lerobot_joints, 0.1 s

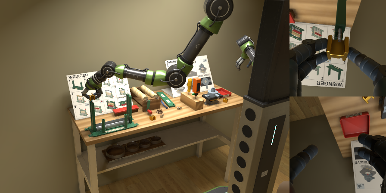R joints 15 -11 127 -44 -90 -98, 421 -398 283, 33 -17 -93, 19 98 -11, 60, tips 0 -39 145, 12 38 146, -12 38 146. L joints 56 21 79 0 -50 -134, 490 717 237, 55 -1 -83, 0 100 -1, 24, tips 0 20 145, 12 -21 146, -12 -21 146. Torso joints 820. Base. Camera -866 1095 840, 81 -43 -40, -46 -89 1
{"right_j1.pos": 14.6, "right_j2.pos": -11.4, "right_j3.pos": 127.4, "right_j4.pos": -44.4, "right_j5.pos": -89.5, "right_j6.pos": -97.6, "right_grip.pos": 48, "right_thumb_x.pos": 0.0, "right_thumb_y.pos": -39.0, "right_thumb_z.pos": 144.9, "right_index_x.pos": 11.5, "right_index_y.pos": 38.0, "right_index_z.pos": 146.4, "right_middle_x.pos": -11.5, "right_middle_y.pos": 38.0, "right_middle_z.pos": 146.4, "left_j1.pos": 56.2, "left_j2.pos": 20.7, "left_j3.pos": 79.1, "left_j4.pos": -0.1, "left_j5.pos": -49.7, "left_j6.pos": -133.7, "left_grip.pos": 19, "left_thumb_x.pos": 0.0, "left_thumb_y.pos": 20.3, "left_thumb_z.pos": 144.6, "left_index_x.pos": 11.5, "left_index_y.pos": -21.3, "left_index_z.pos": 145.8, "left_middle_x.pos": -11.5, "left_middle_y.pos": -20.8, "left_middle_z.pos": 146.1, "t1.pos": 819.7, "forward.pos": 0.0, "left.pos": 0.0, "turn_left.pos": 0.0}

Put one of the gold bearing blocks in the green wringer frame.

{"right_j1.pos": 14.6, "right_j2.pos": -11.4, "right_j3.pos": 127.4, "right_j4.pos": -44.4, "right_j5.pos": -89.5, "right_j6.pos": -97.6, "right_grip.pos": 48, "right_thumb_x.pos": 0.0, "right_thumb_y.pos": -39.2, "right_thumb_z.pos": 145.0, "right_index_x.pos": 11.5, "right_index_y.pos": 38.5, "right_index_z.pos": 146.4, "right_middle_x.pos": -11.5, "right_middle_y.pos": 38.5, "right_middle_z.pos": 146.4, "left_j1.pos": 56.2, "left_j2.pos": 20.9, "left_j3.pos": 77.4, "left_j4.pos": -0.3, "left_j5.pos": -48.0, "left_j6.pos": -133.5, "left_grip.pos": 8, "left_thumb_x.pos": 0.0, "left_thumb_y.pos": 7.4, "left_thumb_z.pos": 140.4, "left_index_x.pos": 11.5, "left_index_y.pos": -11.3, "left_index_z.pos": 142.8, "left_middle_x.pos": -11.5, "left_middle_y.pos": -8.9, "left_middle_z.pos": 142.1, "t1.pos": 819.8, "forward.pos": 0.0, "left.pos": -0.1, "turn_left.pos": 0.0}
